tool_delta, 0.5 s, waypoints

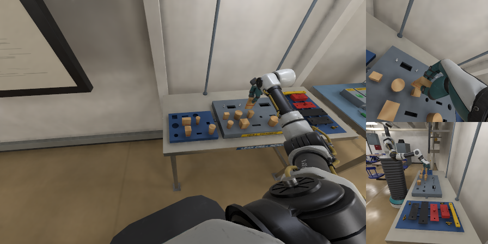R 397 513 619, 0 100 0, 2 0 100, 13, tips 15 31 124, 23 60 125, 7 60 125, -10 42 56, -22 41 51. Base. Head -23 49. Camera 672, 0 75 66, 100 0 0

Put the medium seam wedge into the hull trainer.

R501500500500500500487t502516495i499491497m499493497r500500500l500500500 B457434521 E501500
